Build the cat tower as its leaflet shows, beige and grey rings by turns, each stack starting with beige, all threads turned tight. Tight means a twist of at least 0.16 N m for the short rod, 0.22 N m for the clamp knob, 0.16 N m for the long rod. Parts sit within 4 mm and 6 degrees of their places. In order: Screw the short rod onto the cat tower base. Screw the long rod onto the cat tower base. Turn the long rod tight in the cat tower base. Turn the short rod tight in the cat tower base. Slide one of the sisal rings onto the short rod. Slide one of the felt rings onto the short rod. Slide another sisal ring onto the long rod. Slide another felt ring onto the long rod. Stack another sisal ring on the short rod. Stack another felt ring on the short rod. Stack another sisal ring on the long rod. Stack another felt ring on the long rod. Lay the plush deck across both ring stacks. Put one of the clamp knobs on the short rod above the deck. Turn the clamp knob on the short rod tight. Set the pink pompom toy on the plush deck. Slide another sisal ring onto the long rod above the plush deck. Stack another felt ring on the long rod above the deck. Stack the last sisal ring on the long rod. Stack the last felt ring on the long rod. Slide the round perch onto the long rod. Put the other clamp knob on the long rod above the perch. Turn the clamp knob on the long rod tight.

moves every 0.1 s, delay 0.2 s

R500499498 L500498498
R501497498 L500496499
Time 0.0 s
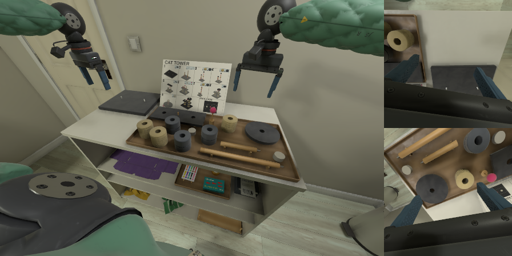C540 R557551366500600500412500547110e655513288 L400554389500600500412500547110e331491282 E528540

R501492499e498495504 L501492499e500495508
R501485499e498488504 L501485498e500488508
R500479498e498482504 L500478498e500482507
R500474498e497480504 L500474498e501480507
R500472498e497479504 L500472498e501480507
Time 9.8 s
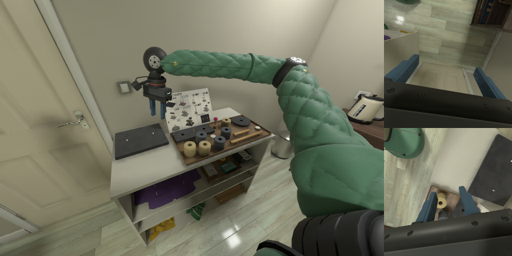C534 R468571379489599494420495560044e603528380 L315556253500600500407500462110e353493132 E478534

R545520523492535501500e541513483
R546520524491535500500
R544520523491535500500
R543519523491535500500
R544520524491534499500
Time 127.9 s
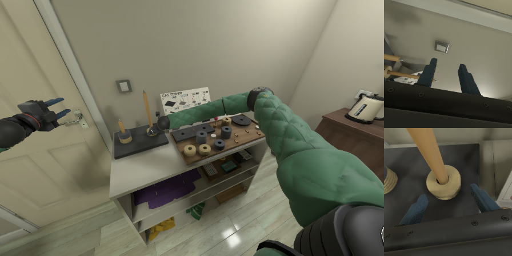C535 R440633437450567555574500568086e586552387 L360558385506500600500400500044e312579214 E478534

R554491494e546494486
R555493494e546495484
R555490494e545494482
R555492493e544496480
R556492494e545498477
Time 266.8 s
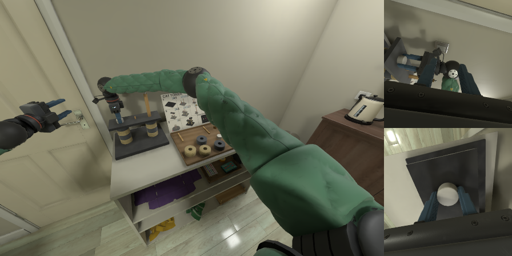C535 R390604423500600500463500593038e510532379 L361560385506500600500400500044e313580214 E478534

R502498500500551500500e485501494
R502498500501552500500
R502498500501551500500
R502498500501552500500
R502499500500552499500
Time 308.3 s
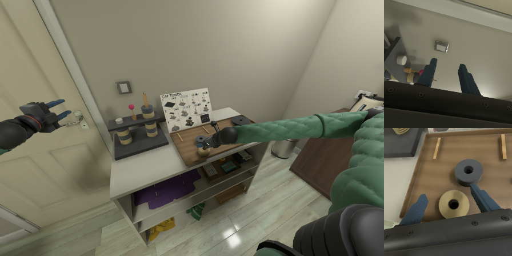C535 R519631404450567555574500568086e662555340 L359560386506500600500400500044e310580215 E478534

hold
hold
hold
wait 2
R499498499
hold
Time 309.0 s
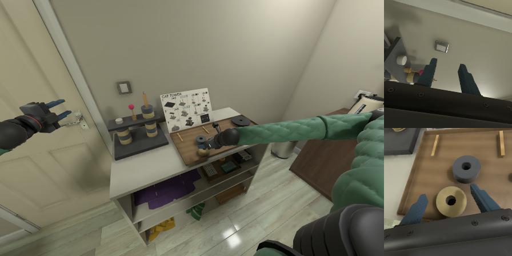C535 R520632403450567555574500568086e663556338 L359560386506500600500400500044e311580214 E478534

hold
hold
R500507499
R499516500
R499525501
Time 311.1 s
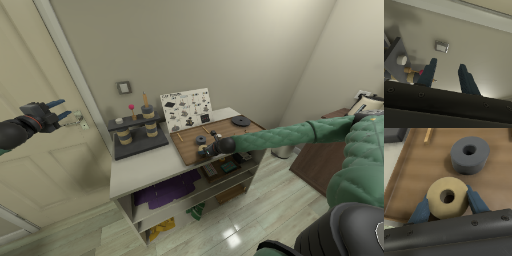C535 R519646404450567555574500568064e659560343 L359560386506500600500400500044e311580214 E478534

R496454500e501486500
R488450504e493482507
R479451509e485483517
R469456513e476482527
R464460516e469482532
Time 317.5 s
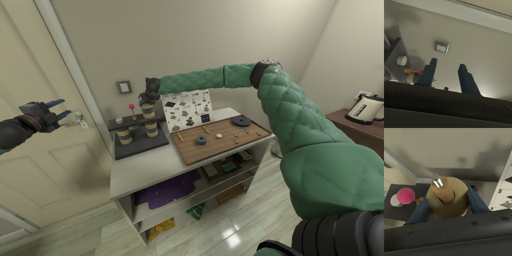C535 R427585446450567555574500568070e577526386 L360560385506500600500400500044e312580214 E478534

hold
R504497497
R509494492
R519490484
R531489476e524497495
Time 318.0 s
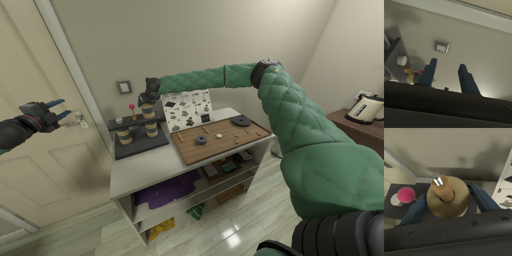C535 R428584445450567555574500568086e577526385 L360560385506500600500400500044e312580214 E478534

R541497476e533500493
R546511483e536509493
R548524491e537518493
R548529495e537520492
R548530495e535520491
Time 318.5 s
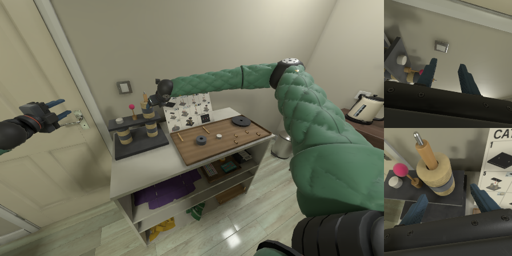C535 R448586435450567555574500568086e598527381 L360560385506500600500400500044e311580214 E478534

R547529494e534521490
R547529494e534520488
R548529494e534520486
R548529494e535520484
R547529495e532520484
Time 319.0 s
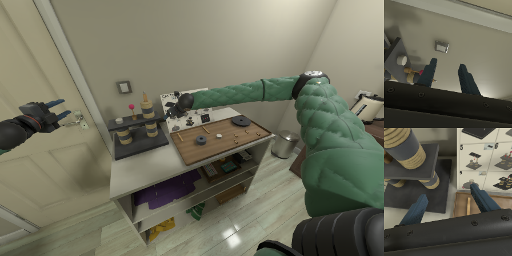C535 R473602432450567555574500568086e621537373 L360560385506500600500400500044e311580214 E478534

R547528495e532518482
R547529495e530516481
R547529494e531515479
R546528494
R545527494
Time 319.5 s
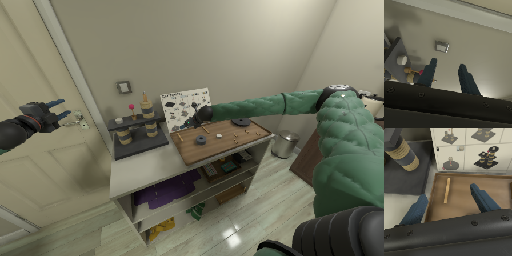C535 R494617430450567555574500568086e637544364 L359560385506500600500400500044e311580214 E478534

R540525495
R533520496e515507486
R523513497
R512506498
R505503499
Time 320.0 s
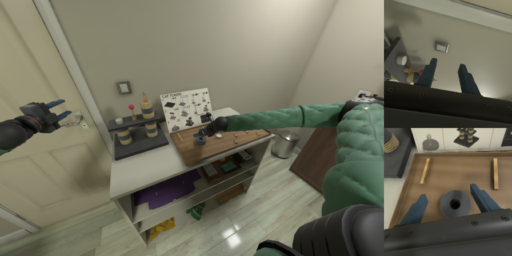C535 R515631428450567555574500568086e652553351 L359561386506500600500400500044e311580214 E478534

hold
hold
hold
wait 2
R499499498
R498499498
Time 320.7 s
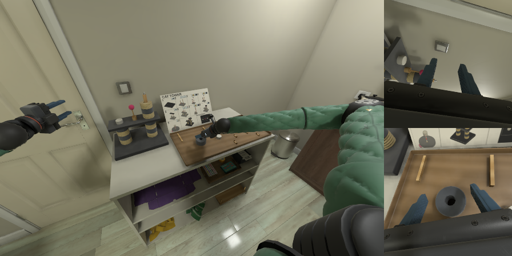C535 R517632428450567555574500568086e654553349 L359561386506500600500400500044e311580214 E478534

hold
R500498499
hold
R500499499
R500506500
R499515500
R499524501
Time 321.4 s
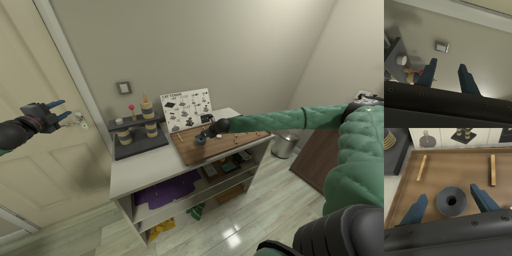C535 R516633428450567555574500568086e653554350 L359561386506500600500400500044e311580214 E478534

R498528501
R499523501e489508511
R499516500
R499507499
hold
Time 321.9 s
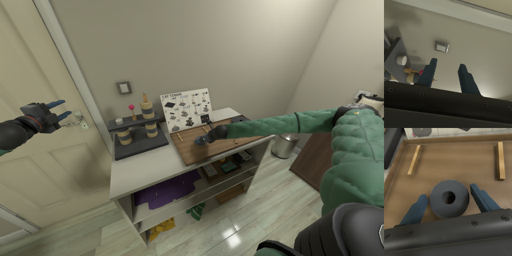C535 R516645429450567555574500568086e650558353 L359560386506500600500400500044e311580214 E478534

R501498499
R501498499500500500460
R500498499500500500460
R500498499500500500460
R500499499500500500460
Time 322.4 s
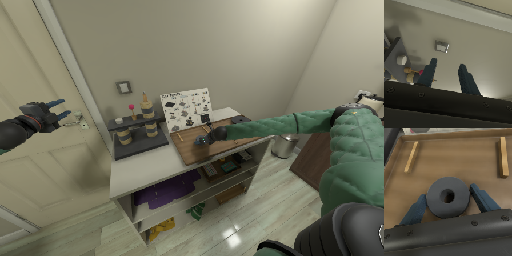C535 R516646429450567555574500568086e650558353 L359560386506500600500400500044e311580214 E478534

R500499499500500500460
R500499499500500500490
R500497499500500500490
R500490499500500500490
R500480499
R499465499e499485501 Le501503506
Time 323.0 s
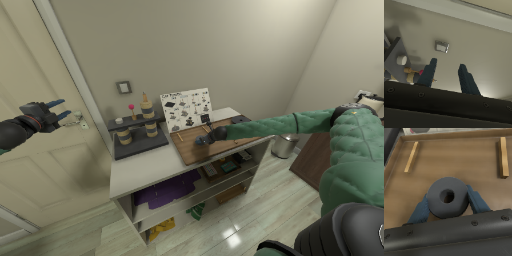C535 R516646429450567555574500568066e650558353 L359560386506500600500400500044e311580214 E478534

R495452500e499480501
R487447502e491480507
R477450503e484480514
R468454505e476481521
R463456507e470480525
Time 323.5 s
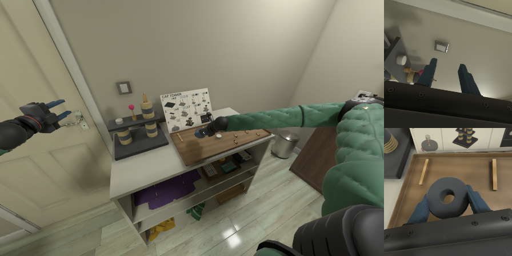C535 R513627430450567555574500568066e651551352 L359560386506500600500400500044e311580214 E478534

R461460506e466480526
R459459506e464480526
R460459506e462481525
R460458506e460479524
R461461506e462478521
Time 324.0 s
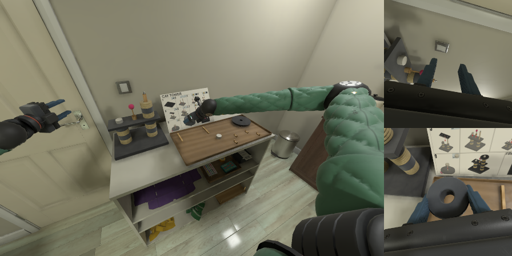C535 R492603433450567555574500568066e635538364 L359560386506500600500400500044e311580214 E478534

R460459507e460477520
R460460506e458479519
R460460506e457480518
R461462506e457480516
R459460507e455480515
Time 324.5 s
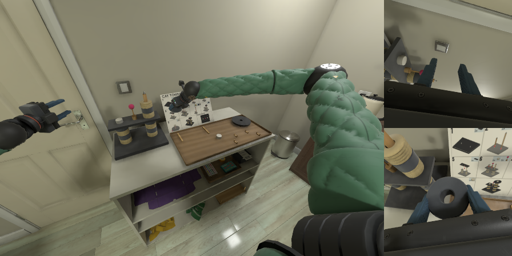C535 R472584437450567555574500568066e620527371 L359560385506500600500400500044e311580214 E478534

R459462507e454482514
R459464507e453482512
R457465507
R456469508
R455478508
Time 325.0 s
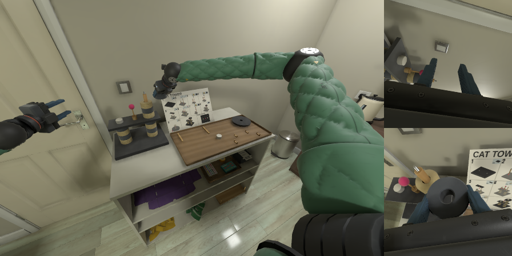C535 R450565441450567554574500568066e600516377 L360560385506500600500400500044e311580214 E478534

R459488507e451497510
R474500504
R491506501
R501507500
hold
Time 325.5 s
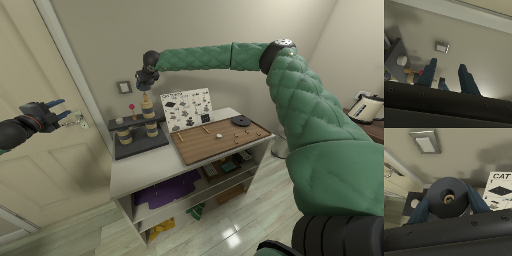C535 R429557445450567555574500568066e579512381 L360561385506500600500400500044e312580214 E478534

hold
hold
hold
R501499499
hold
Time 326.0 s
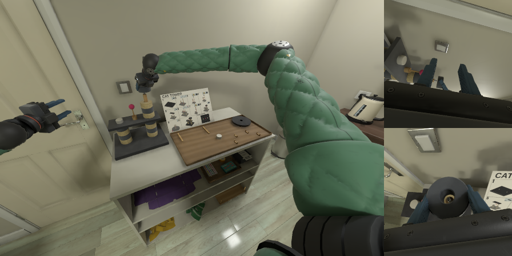C535 R428559445450567555574500568066e579512381 L360560385506500600500400500044e312580214 E478534

hold
R504498500
R504498500
hold
R502499499
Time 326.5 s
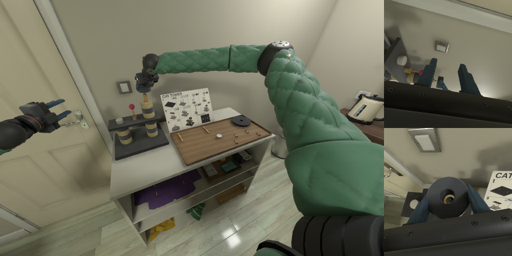C535 R429559446450567555574500568066e579512381 L360560385506500600500400500044e312580214 E478534

hold
hold
R499502499
R496506499
R497509499
R500511500
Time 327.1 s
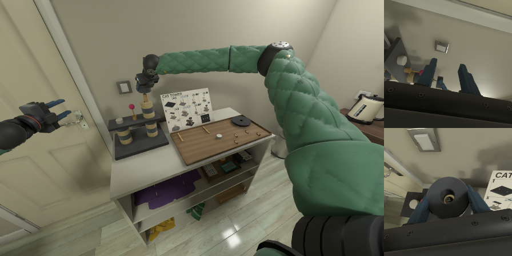C535 R428560446450567555574500568066e579513382 L360560385506500600500400500044e312580214 E478534

R502514500
R502518499e491510504
R502522499
R502522499
R502518499
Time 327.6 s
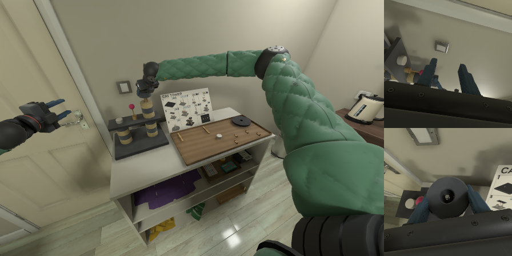C535 R427569446450567555574500568066e577516383 L360560385506500600500400500044e312580214 E478534

R502512499
R501505499
hold
hold
R502498499
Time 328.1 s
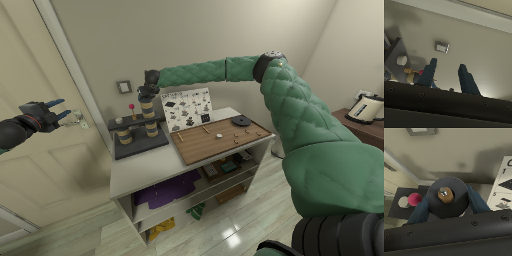C535 R427576446450567555574500568066e577520384 L360560385506500600500400500044e312580214 E478534

R502498499500500500520
hold
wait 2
R502498498
R506494494
R513489488e505495498
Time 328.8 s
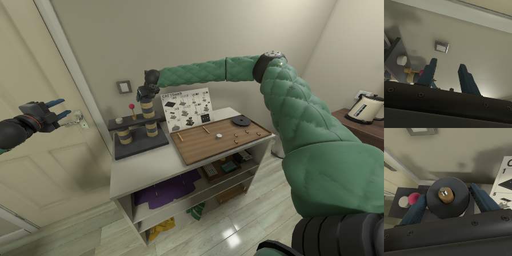C535 R427575445450567555574500568086e577520384 L360560385506500600500400500044e312580214 E478534

R523481480500501500500
R533477474499502501492
R545485480495505501500
R553498491492509502500e536503491
R555510504490511502500e533508492
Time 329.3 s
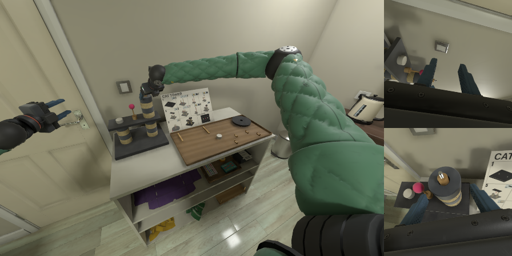C535 R438568437451567555575501566078e587516381 L360560385506500600500400500044e312580214 E478534

R553517512489512502500e529514494
R552521514488513502500e527517495
R552521514488513502500e526516494
R553520513489513502500e526516493
R552519513489513502500e524517493
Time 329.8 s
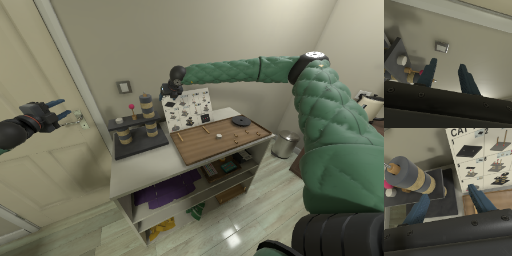C535 R466576441459576551587516547078e608520375 L360560385506500600500400500044e311580214 E478534

R553519514489514503500e523516492
R553520514489513503500e521515492
R552520514489513502500e520514492
R553520514489514501500e519515492
R552520513490514501500e517513492
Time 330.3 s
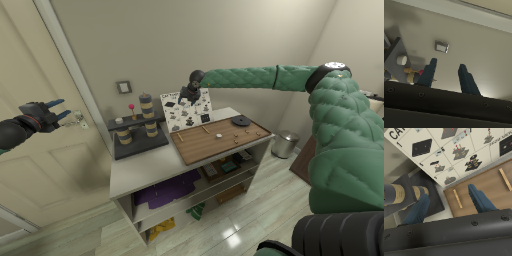C535 R493587448467583544594527520078e624528369 L359560385506500600500400500044e311580214 E478534

R552520513491514501500e514512493
R552520513491514501500e513511493
R551519513491514501500e511511494
R553519514491515501500e510512495
R552520514491515500500e508511496
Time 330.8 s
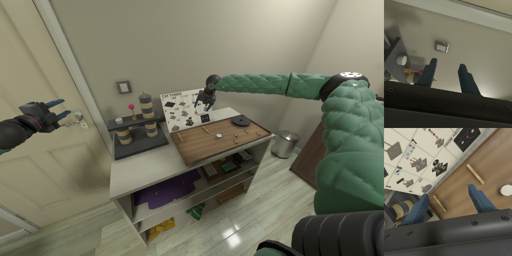C535 R523599457475591535594530487078e638535361 L359560385506500600500400500044e311580214 E478534

R552520513491515500500e505507497
R551519513492515500500
R552518513492515499500
R552519513492515499500
R552519513493515498500
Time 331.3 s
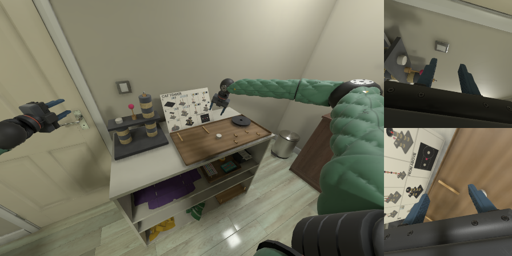C535 R548609464482595526588527460078e643539357 L359560385506500600500400500044e311580214 E478534

R551518513493516498500e498505502
R550519512493516498500e495504505
R551518513493516498500e493505507
R552519513493516497500e491505508
R551518513493516497500
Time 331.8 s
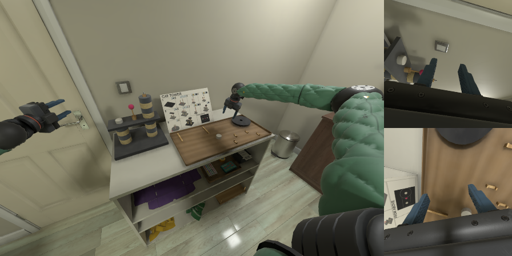C535 R578622472492598515571517431078e646544355 L359560385506500600500400500044e311580214 E478534

R550518512494515498500
R548517512494515498500
R547516511494515497500
R541514510494513497500
R529509506496509498500
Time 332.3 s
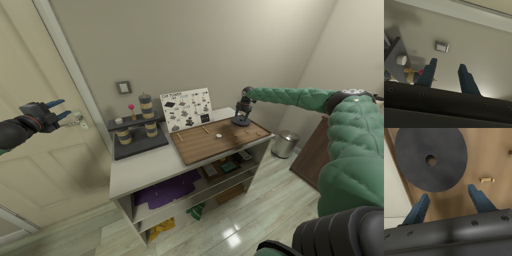C535 R602632478498600505551506414078e644547357 L359560385506500600500400500044e311580214 E478534

R517504504498506499500
R507500501
R503499499
hold
hold
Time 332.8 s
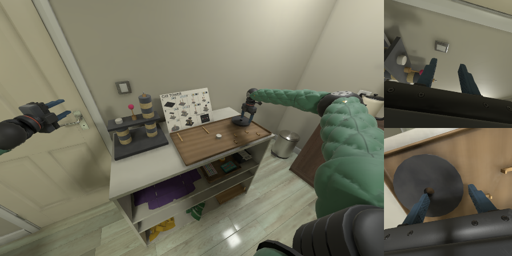C535 R614636481500600500540500408078e640550360 L359560385506500600500400500044e311580213 E478534

hold
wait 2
R498496498
R496496498
hold
hold
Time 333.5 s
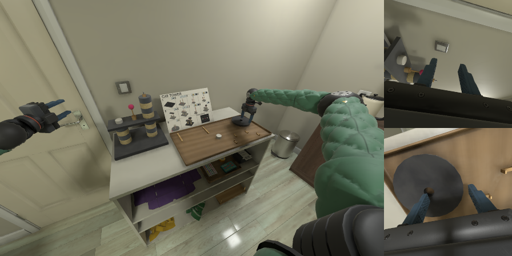C535 R613636481500600500540500408078e641550360 L359560385506500600500400500044e311580213 E478534

hold
R500503499
R501509499e488503509
R501511499
R501509499
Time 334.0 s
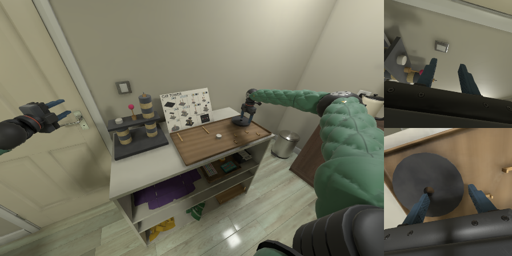C535 R613638481500600500540500408078e640550361 L359560385506500600500400500044e311580214 E478534

R501508498
R500508498
R500509499
R500509499
R499504499
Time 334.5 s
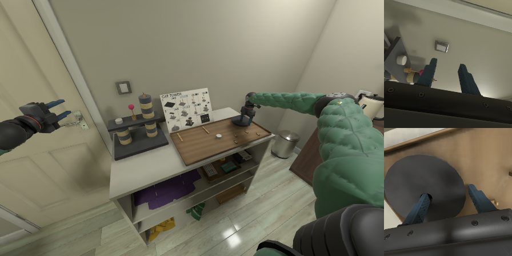C535 R613644481500600500540500408078e639551362 L359560385506500600500400500044e311580213 E478534

hold
R499498498
hold
R500498498500500500460
R500497498500500500460
R499497499500500500460
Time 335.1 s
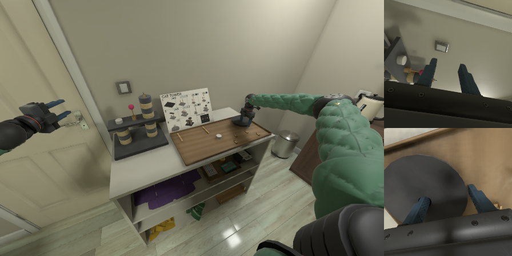C535 R614646481500600500540500408078e638553362 L359560385506500600500400500044e311580213 E478534

R499498499500500500460
R499496498500500500490
R500490498500500500490
R498480498500500500490
R491466497
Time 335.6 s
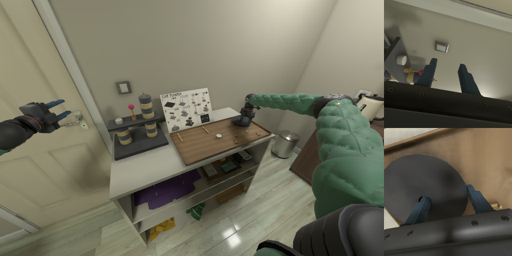C535 R613645481500600499540499408072e639552362 L359560385506500600500400500044e311580213 E478534

R481456494501499500500
R469459490500497500500
R459464488500496500500
R453468488500496500500e488487508
R453470487500496500500e487487509
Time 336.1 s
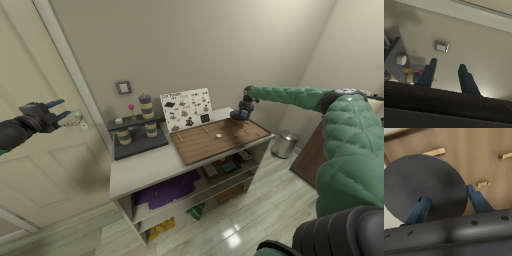C535 R604629479500600500543500410072e641547360 L359560385506500600500400500044e310580213 E478534

R453470487500496500500e485486510
R454469487500496501500
R454469487500497501500
R452469486500496500500
R452469487500496500500
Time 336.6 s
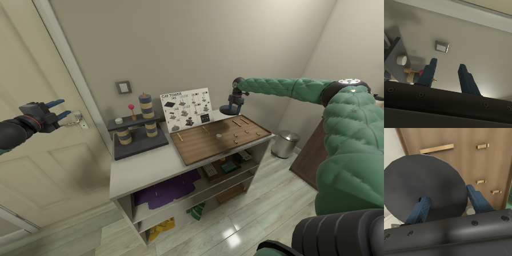C535 R577612472500600500549500413072e638538361 L359560385506500600500400500044e311580213 E478534

R454470487500496500500
R453469487500496500500e476485513
R453468487500496501500e474484514
R454469487500496501500
R454470486500496500500
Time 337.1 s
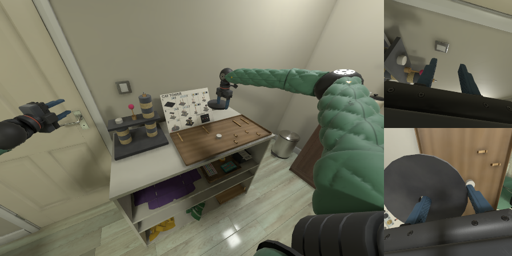C535 R554598467501600500555500417072e632532365 L359560385506500600500400500044e311580213 E478534

R455470487500497500500
R453469487500497500500
R453469487500496500500e466486515
R453469487500496500500e464483514 L502499499
R454470487500496501500e464484513 L509498502
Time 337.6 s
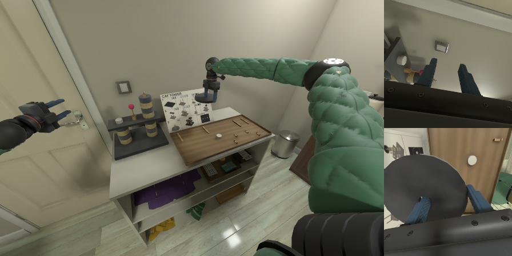C535 R530583460501600500560499420072e621525369 L359560385506500600500400500044e311580213 E478534

R455471487500496501500 L518498507
R456471488501496501500 L530498514
R454471487501496500500 L541498519
R454473487500496500500 L547499522
R453474487500496501500 L550498523
